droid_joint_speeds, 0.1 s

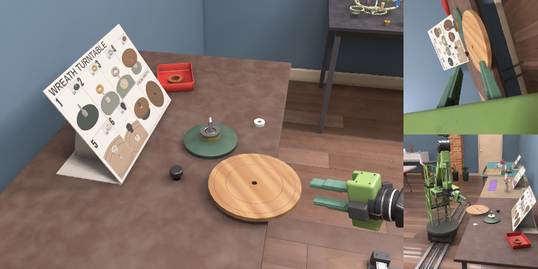R joints 14 43 142 -38 -75 -93, 768 -27 82, 86 39 -32, -29 -13 -95, 36. Torso joints 568. Base. Camera 339 464 702, 71 -37 -60, -48 -88 -3

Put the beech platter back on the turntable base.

[0.02, 0.25, 0.02, 0.00, -0.53, -0.20, 0.65, 0.002, -0.002, 0.003, 0.00]
